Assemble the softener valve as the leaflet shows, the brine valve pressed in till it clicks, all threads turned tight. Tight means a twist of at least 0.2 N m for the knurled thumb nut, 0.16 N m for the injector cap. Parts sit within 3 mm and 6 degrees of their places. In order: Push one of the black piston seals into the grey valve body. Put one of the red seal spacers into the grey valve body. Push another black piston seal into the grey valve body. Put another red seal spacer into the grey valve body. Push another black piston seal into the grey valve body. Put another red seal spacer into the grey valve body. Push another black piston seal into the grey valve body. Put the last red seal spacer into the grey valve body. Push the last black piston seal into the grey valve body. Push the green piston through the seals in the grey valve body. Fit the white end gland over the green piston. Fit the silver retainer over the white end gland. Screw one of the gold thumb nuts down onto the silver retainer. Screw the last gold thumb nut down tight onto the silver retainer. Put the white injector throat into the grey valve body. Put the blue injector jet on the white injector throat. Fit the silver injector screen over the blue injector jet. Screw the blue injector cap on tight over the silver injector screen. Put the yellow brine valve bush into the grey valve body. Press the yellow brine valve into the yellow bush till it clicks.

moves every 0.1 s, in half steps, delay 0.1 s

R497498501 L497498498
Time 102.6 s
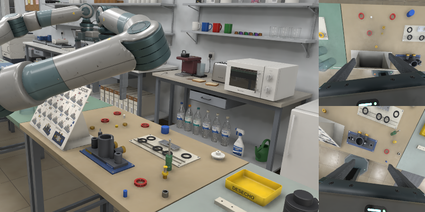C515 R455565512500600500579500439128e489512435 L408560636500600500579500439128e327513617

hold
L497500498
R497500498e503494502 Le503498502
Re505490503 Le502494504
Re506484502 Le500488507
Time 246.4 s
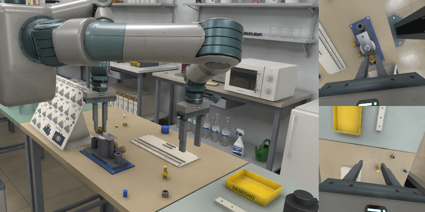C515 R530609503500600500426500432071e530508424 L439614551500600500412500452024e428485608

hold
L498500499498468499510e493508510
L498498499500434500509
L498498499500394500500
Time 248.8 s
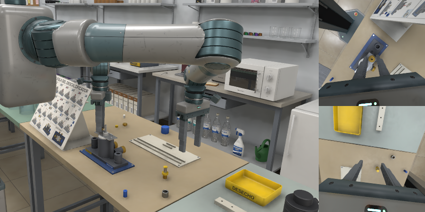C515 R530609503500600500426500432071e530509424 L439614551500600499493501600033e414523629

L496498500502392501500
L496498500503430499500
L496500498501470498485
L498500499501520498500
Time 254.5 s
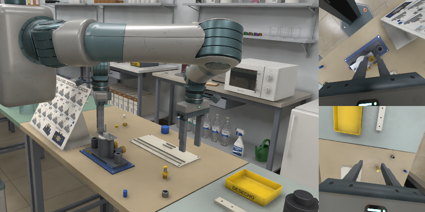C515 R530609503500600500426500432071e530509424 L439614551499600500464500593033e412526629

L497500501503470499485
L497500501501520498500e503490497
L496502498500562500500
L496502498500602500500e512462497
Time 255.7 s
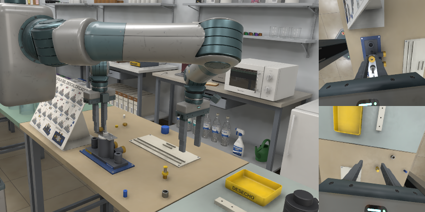C515 R530609503500600500426500432071e530508424 L439614551500600500578500563025e417515626

L496500500500648500500
L497500501500648500500e519452476
L498500499500648500500
L498500499500648500500
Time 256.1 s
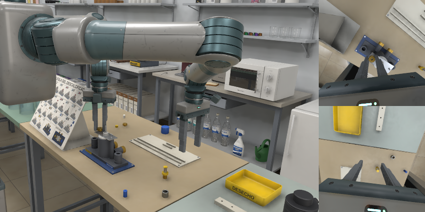C515 R530609503500600500426500432071e530508424 L439614551500600500598500481025e419507624

L498500499500646500500e518456473
L498500499500646500500
L498500499501646498500e521450467
L498500499501648498500
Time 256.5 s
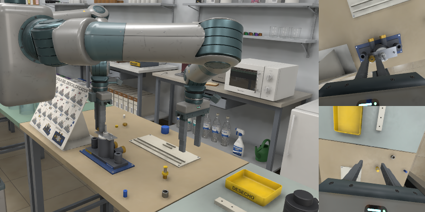C515 R530609503500600500426500432071e530508424 L439615551500600499549500413025e423499619

L498500499501648498500
L498500499500648500500e518456462
L498500499500644500500
L498500499500630500500e517458460
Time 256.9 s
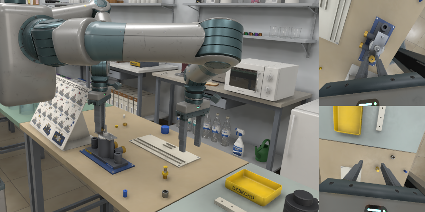C515 R530609503500600500426500432071e530508424 L439615551500600500465500406025e426491613

L498500499501610498500
L498500499501570498500
L498500499500536500500
hold
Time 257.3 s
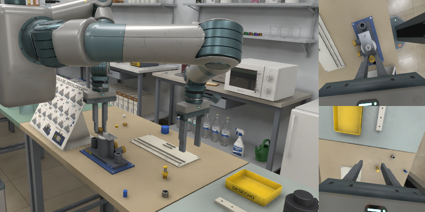C515 R530609503500600500426500432071e530509424 L439615551500600500414500449025e428485608

hold
hold
L498498499500468500510
L498498499500434500508
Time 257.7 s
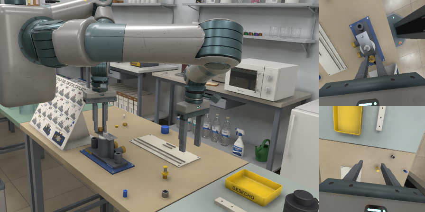C515 R530609503500600500426500432071e530509424 L439615551499600500412500453025e429484607

L496498498501396498500e488532534
L495498502501374498500
L496498500501360498500e483540539
L496500500500354500500
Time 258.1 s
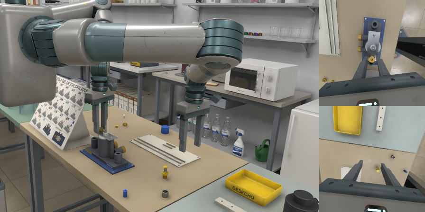C515 R530609503500600500426500432071e530508424 L439614551500600500454500411033e427489611

L498500499500354500500e483542534
L498500499500354500500
L498498499500354500500
L496498498500354500500e480546531
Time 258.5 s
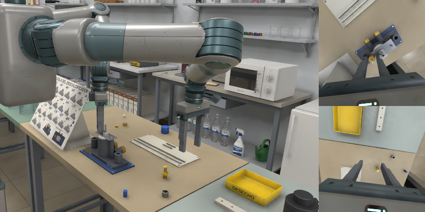C515 R530609503500600500426500432071e530508424 L439614551500600500537500407033e424496617

L496498500500354500500
L496500500501354498500e483542523
L496500500501354498500
L497500501501354498500e482546523
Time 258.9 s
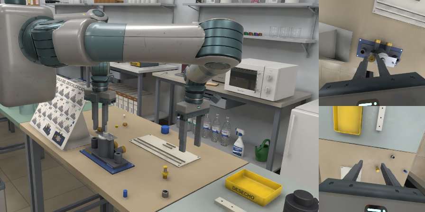C515 R530609503500600500426500432071e530509424 L439614551500600500595500468033e421504622

L497498501500354500500
L498498499500354500500e484542517
L498498499500354500500
L498500499501354498500
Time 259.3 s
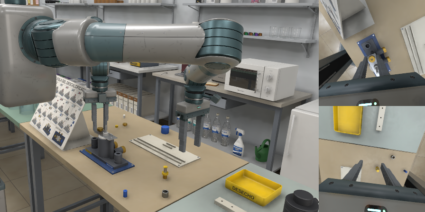C515 R530609503500600500426500432071e530509424 L439614551499600500586501551033e418512626

L497500501501356498500e484546513
L496500500500356500500
L496498500500354500500
L496498498500356500500e483546510
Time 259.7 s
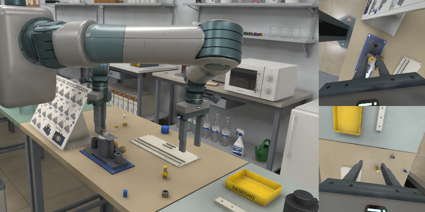C515 R530609503500600500426500432071e530509424 L439615551500600500518500598033e415520628

L498500499500370500500
L497500501500392500500
L497500501500430500500
L497498501501470498486
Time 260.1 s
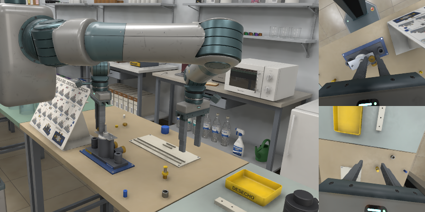C515 R530609503500600500426500432071e530508424 L439615551500600499447500585033e412528629

L498500499501520498500e506490496
L496502498500562500500
L496502498500602500500e517460492
L496502498500628500500
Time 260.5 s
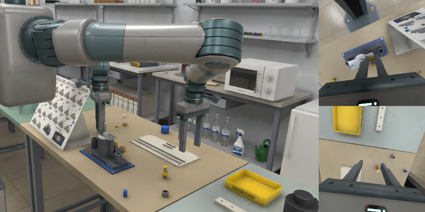C515 R530609503500600500426500432071e530509424 L439614551500600500458500591025e412528629

L496502498500642500493
L496502498500646500504e518454488
L496502500500646500500
L496502500500646500500
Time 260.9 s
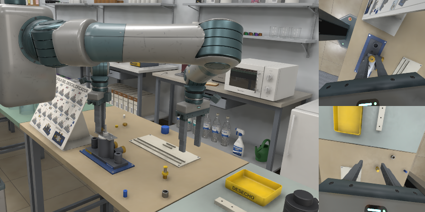C515 R530609503500600500426500432071e530509424 L439615551500600500537500593025e415520628

L496502500500646500500e517452486
L496502500500648500500
L496502500500648500500
L497502501500648500500e517456481
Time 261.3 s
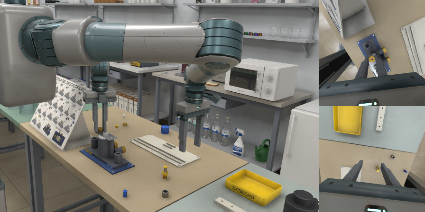C515 R530609503500600500426500432071e530508424 L439615551500600500595500532025e418512625

L497502501500646500500
L497502501500646500500e519452476
L497502501500646500500
L497502501500646500500e521450472
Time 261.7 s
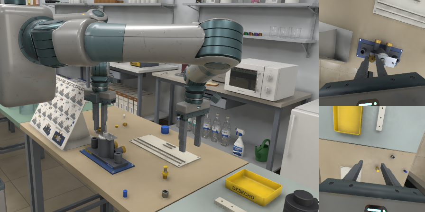C515 R530609503500600500426500432071e530509424 L439615551500600500586500449025e420504622

L497502501500646500500
L498502499500646500500
L498502499501646498500e520456465
L498500499501646498500
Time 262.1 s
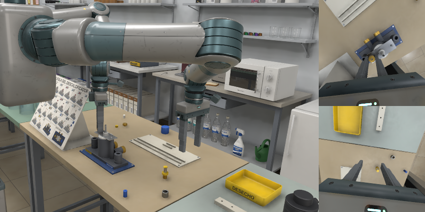C515 R530609503500600500426500432071e530508424 L439615551499600500518500402025e424496617

L498500499501646498500e520452459
L498500499500644500500
L498500499500630500500e520458459
L498500499500608500500
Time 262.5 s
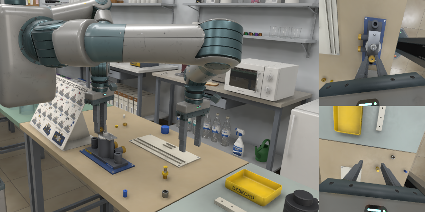C515 R530609503500600500426500432071e530509424 L439615551500600500437500422025e427488611

L498500499500570500500
hold
hold
hold
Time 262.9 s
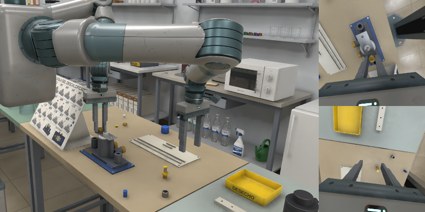C515 R530609503500600500426500432071e530509424 L439615551499600500412500453025e429484606

hold
L498500499500500500513
hold
hold
hold
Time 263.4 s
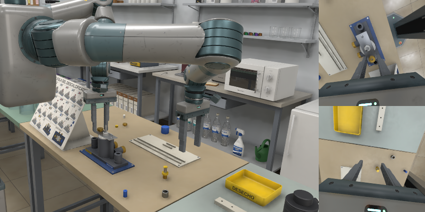C515 R530609503500600500426500432071e530509424 L439615551499600500412500453038e429484606

L495486502499498497500
L495464502499496497500
L498446514500484500500e473450508
L503444529500464500500e462448518
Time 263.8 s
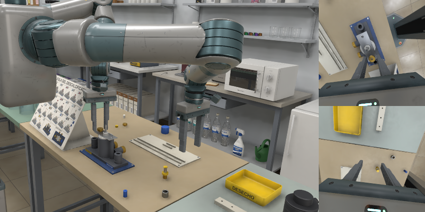C515 R530609503500600500426500432071e530509424 L439613552500600500412500452038e428482607

L505458550500438500500e448472545
L508478567500416500500e428528591
L511492581500402500503e417560610
L510500587500396500500e413574611
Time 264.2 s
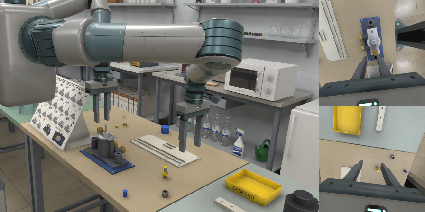C515 R530609502500600500426500432071e530508424 L441605558500600500430500428038e420477614

L511504590500394500500e420566590
L510506587500394500500e425550572
L511506585502394501500e438534554
L511508585502392501500
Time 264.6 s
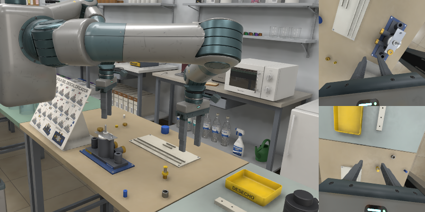C515 R530609503500600500426500432071e530508424 L443606573500600499485499401041e405488631

L513510586502392501500e438544547
L512514588501392498500e437550545
L511516590501394498500e445546537
L511516590501394498500e453528528
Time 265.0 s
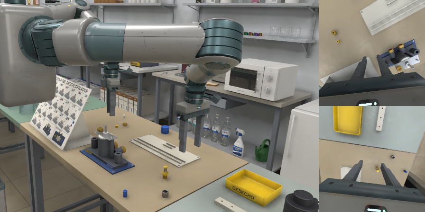C515 R530609502500600500426500432071e530509424 L446608588499600500547500412041e395494639

L512516588500394500500e463522521
L513518586500394500500e469520517
L513520586502394501500
L512522588503394499500
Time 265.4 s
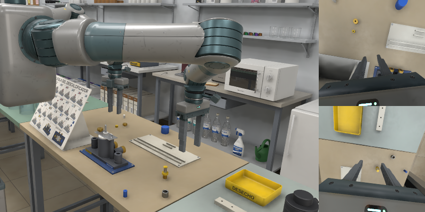C515 R530609503500600500426500432071e530508424 L448611603500600499590500457041e387499643

L512524588503392499500
L510524587501392498500e485526509
L511526585500394500500e480540511
L512528588500394500500e480548511
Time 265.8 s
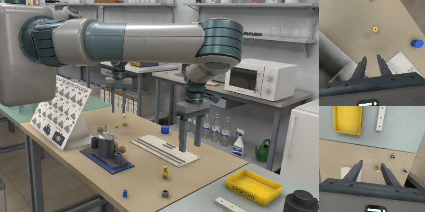C515 R530609503500600500426500432071e530508424 L450615618500600500598501519041e383503645

L512530588500394500500e485550509
L512532588503394499500
L512538584503398499500
L511548576503406499500
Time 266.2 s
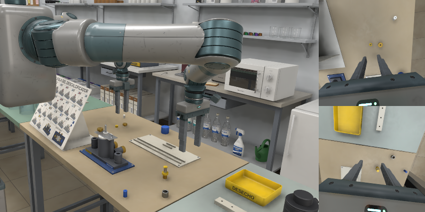C515 R530609503500600500426500432071e530509424 L453620633499600499568501573041e380510647

L507554560503424499500
L505556539503452499500
L501546518501476498500
L499528506
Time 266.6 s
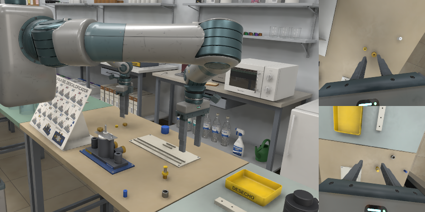C515 R530609503500600500426500432071e530509424 L455629645499600500526500596041e382517646

hold
hold
hold
L500514500502500501500
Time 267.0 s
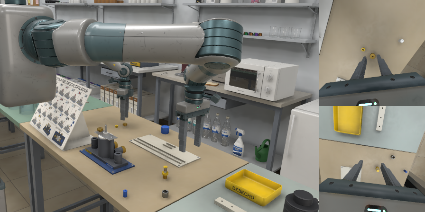C515 R530609503500600500426500432071e530509424 L455633645500600500523500597041e382520646

L501530503
L504544502
L501544503
L500536500
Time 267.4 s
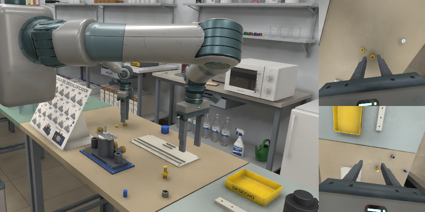C515 R530609503500600500426500432071e530509424 L455637646499600500523500597041e384523645

L498526499
hold
hold
L497500501
